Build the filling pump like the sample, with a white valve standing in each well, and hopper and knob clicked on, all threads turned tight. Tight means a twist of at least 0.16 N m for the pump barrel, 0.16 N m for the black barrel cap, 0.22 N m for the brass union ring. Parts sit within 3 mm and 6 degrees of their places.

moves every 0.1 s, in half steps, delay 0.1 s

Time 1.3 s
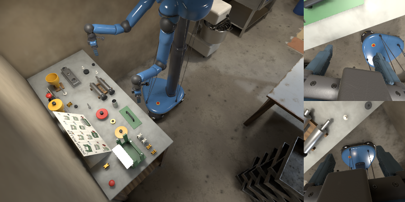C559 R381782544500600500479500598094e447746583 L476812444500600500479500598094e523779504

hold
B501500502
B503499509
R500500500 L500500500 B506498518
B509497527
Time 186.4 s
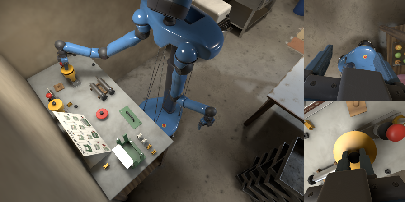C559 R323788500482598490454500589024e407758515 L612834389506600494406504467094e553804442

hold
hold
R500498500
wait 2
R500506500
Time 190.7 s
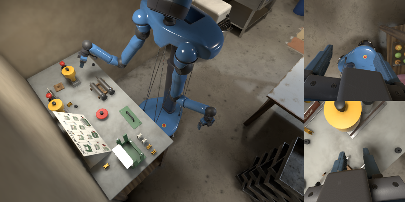C559 R353786507454588494487500599038e438790518 L612834389506600494406504467094e553804442

done
